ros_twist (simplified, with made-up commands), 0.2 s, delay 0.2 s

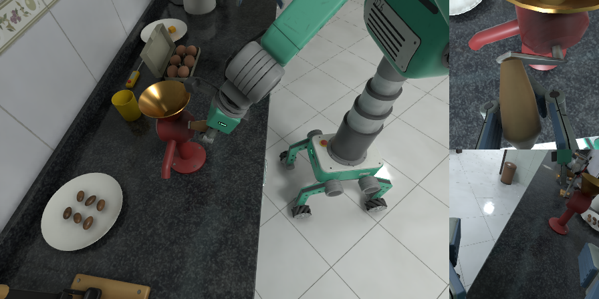R 465 -109 261, 8 95 -30, 99 -3 16, 116. L 658 322 191, 51 -11 -85, -21 -98 0, 0. Camera 596 669 638, 3 -56 -83, -99 6 -8

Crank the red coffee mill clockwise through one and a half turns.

right_twist: {linear: {x: -0.002, y: -0.008, z: 0.000}, angular: {x: 0.00, y: 0.00, z: 0.00}}
right_gripper: {position: 0.116}
left_twist: {linear: {x: -0.027, y: -0.196, z: -0.086}, angular: {x: 0.01, y: 0.04, z: 0.03}}
left_gripper: {position: 0.000}
